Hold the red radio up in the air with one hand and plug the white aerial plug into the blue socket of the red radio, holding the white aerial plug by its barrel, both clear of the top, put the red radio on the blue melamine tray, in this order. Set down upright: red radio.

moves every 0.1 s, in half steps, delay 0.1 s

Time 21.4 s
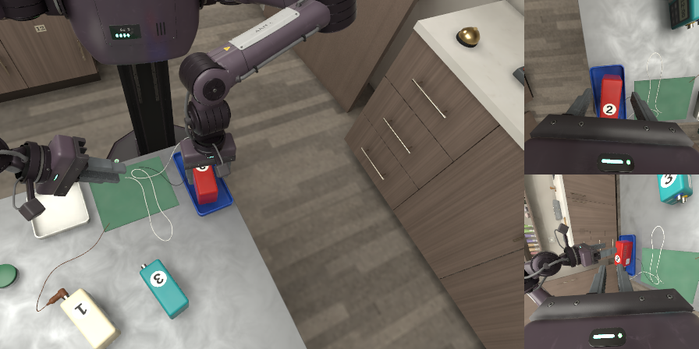C560 R455661334577558526449581471019e340621367 L496688351503600492404500470072e547600406

L499474502e490476507
L501486502e495488503
hold
hold
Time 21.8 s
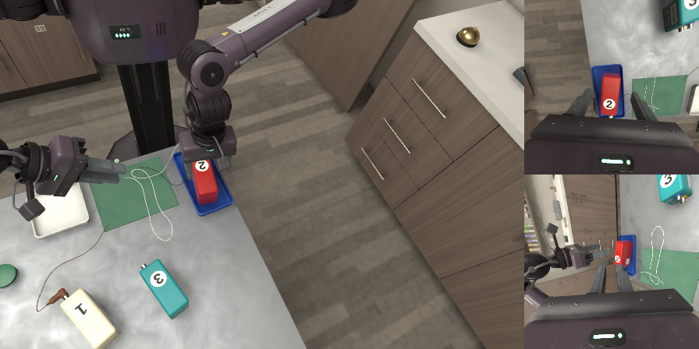C560 R455662334577558526449581471019e340621367 L496684351503600492404500470072e546596407

hold
hold
hold
hold
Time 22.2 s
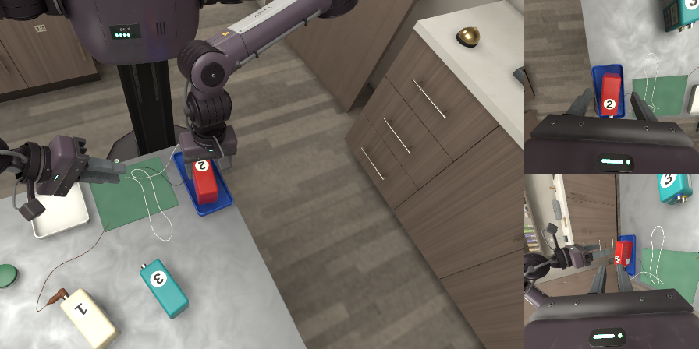C560 R455662334577558526449581471019e340621367 L496684351503600492404500470072e546596407

hold
hold
hold
hold
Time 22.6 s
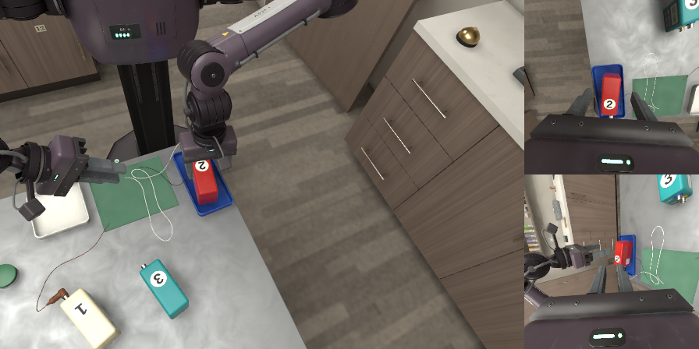C560 R455662334577558526449581471019e340621367 L496684351503600492404500470072e546596407

done
